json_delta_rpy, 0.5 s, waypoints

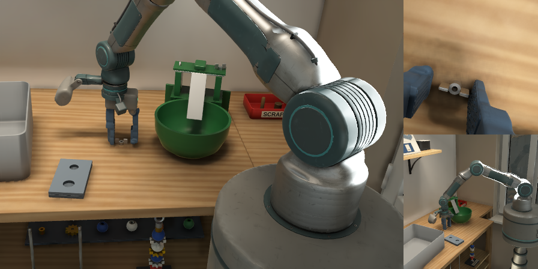R 448 488 18, 0 0 -100, -20 98 0, 44. Base. Camera -701 149 741, 86 8 -50, 14 -99 9

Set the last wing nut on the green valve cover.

{"arm": {"position": {"x": 0.6, "y": -0.9, "z": -1.7}, "rotation": {"roll": 0.4, "pitch": -0.3, "yaw": -0.1}, "grip": 0.27}}
